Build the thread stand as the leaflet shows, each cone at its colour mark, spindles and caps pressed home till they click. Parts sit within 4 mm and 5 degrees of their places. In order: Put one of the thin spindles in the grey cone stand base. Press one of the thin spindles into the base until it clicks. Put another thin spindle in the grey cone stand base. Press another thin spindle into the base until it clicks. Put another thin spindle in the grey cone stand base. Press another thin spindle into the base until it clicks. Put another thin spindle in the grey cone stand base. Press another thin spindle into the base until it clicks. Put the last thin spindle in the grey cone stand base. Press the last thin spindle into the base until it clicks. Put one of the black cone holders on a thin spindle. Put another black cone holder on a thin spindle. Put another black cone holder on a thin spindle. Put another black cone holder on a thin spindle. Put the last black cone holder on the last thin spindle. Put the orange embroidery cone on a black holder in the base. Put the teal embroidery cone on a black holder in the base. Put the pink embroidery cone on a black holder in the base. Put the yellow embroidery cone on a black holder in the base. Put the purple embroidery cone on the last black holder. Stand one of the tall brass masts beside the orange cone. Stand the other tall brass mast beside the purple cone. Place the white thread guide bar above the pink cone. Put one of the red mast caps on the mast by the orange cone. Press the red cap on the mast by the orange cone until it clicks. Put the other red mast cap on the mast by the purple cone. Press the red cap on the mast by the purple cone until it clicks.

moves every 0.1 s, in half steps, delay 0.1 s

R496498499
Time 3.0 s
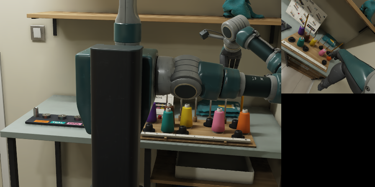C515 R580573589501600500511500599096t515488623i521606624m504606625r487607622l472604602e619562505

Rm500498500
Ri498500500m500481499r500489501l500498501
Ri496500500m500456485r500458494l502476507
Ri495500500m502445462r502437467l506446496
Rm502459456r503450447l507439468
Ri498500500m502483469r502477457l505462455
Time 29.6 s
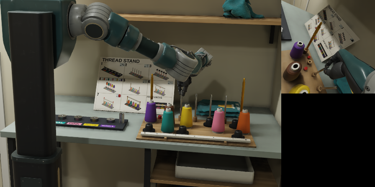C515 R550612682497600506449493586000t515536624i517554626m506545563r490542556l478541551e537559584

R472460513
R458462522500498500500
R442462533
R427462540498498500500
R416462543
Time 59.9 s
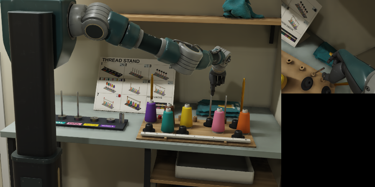C515 R586608678501600507511493599022t515521624i515573626m506543574r490540566l478540559e541553581

hold
R493508498t500505500i500495500
R491518498
R491524498t500505500i500495500
R494524499t500504500i500494500
R494522499t500504500
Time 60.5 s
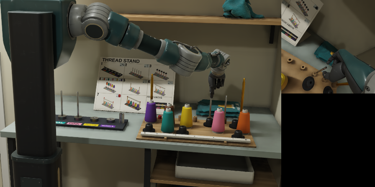C515 R585612678501600507512493599014t515526624i516568626m506543574r490540566l478540559e540554582

R495518497t500504500i500494500
Rt500504500i500494500
R497502497t499504500i500494500
Rt500504500i501494500
Rt500504500i501494500
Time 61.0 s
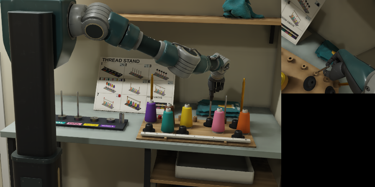C515 R585616678501600507511493599004t515532624i516559626m506543574r490540566l478540559e539556583

Rt500505500i501494500
Rt500505500i501494499
Rt500503499
Rt501507497i501491496m500500498r500500498l501500499
Rt501511496i501488495m500500497r500500497l501500497
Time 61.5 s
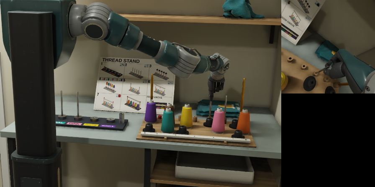C515 R585616678501600507511493599000t515535625i517554626m506543574r490540566l478540559e539556583

Rt501512496m500500497
R495494497t501513496i502489496m500500497r500500497
R495486497m500500497r500500497l500500498
R497478497t502512496m500500497l500500498
R497470497m500500497r500500497l500501498
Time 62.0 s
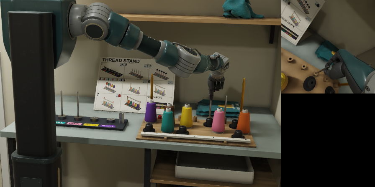C515 R585615678501600507511493599000t515536624i516554626m506543569r490540561l479540555e539556582

R495464497
R487458497m500500497r500501497l500501498
R474458496e515478484
R457458494500498500500m500500497r500501498l500501498
R439458494500496500500
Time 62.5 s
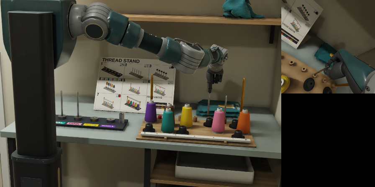C515 R582605678501600507511493599000t515536624i516554626m506543565r490541558l478541552e542552579

R419456495500496500500
R406454496500496500500m500501499r499501499
R398454494500496500500
R394454495
R391458493500498502500
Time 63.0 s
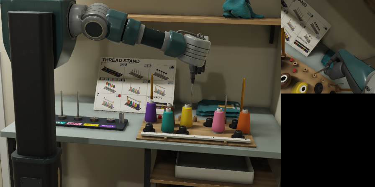C515 R559594677502600507508493599000t515536624i516554626m506544563r490542557l478542551e546544569

R391460493
R391464491498498500500
R389468492
R387476490500498500500
R385482491500496502500
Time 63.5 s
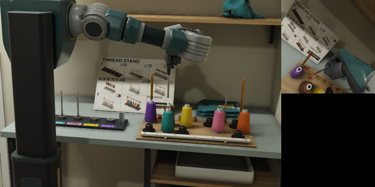C515 R530585676501600507506493600000t515536624i516554626m506544563r490542557l478542551e547541567

R384492489
R386500488500496500500
R386508488
R386518488498496500500
R389526490
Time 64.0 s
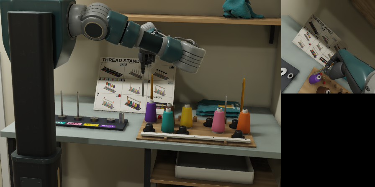C515 R500585674501600507504493600000t515536624i516554626m506544563r490542556l478542551e543551575

R390534489500496500500
R392538489
R394542489500498500500
R394544489500498500500
R396546488
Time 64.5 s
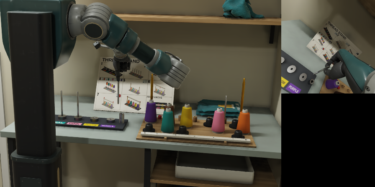C515 R472595672500600507501493600000t515536624i516554626m506544563r490542557l478542551e531568587

R403544489500498500500
R413542490500498500500e446540525
R428536493
R445530495500498500500
R464522494
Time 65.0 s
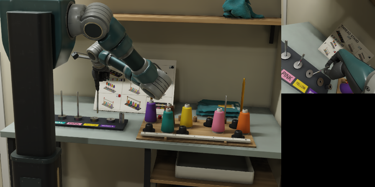C515 R449606670500600507499493600000t515536624i516554626m506544563r490542557l478542551e516581595

R480516495
hold
R496502499
hold
hold
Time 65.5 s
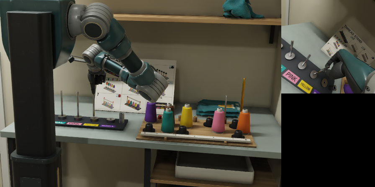C515 R446609669500600507499493600000t515536624i516554626m506544563r490542557l478542551e512583595

hold
hold
hold
R500500498
hold
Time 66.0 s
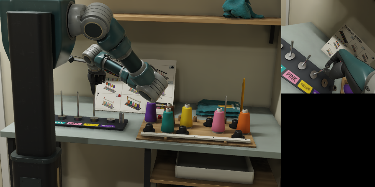C515 R445609669500600507499493600000t515536624i516554626m506544563r490542557l478542551e512583595

hold
hold
R498500499
R498502499
R498504500
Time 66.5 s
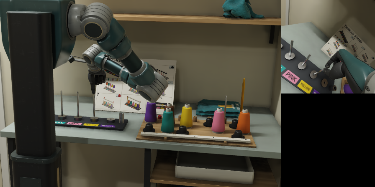C515 R446609669500600507499493600000t515536624i516554626m506544563r490542557l478542551e512583595

R498504500
R498504500
R498506500
hold
R498502499
